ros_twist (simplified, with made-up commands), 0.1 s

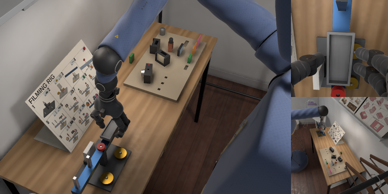R 612 87 151, 3 0 -100, -96 -28 -3, 53, tips 0 -38 176, 15 37 178, -15 37 178. Base. Camera 21 590 1156, 43 -52 -73, -77 -64 0

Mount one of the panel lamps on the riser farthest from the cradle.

twist: {linear: {x: 0.003, y: -0.018, z: 0.137}, angular: {x: 0.00, y: 0.00, z: -0.04}}
gripper: {position: 0.047}
thumb: {thumb_x: 0.000, thumb_y: 0.026, thumb_z: -0.005}
index: {index_x: 0.000, index_y: -0.021, index_z: -0.005}
middle: {middle_x: 0.000, middle_y: -0.021, middle_z: -0.005}
cmd_vel: {linear: {x: 0.000, y: 0.000}, angular: {z: 0.00}}
